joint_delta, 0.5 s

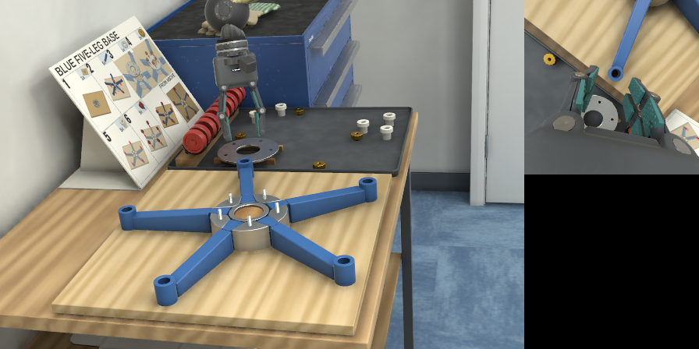R joints 128 31 16 91 -23 -49 78, 789 -319 113, -8 27 -96, 96 29 0, 53. Torso joints 621. Base. Camera 481 1058 657, 18 -89 -42, -98 -15 -10

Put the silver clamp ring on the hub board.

R510588440516554570576500 T501 B500500500
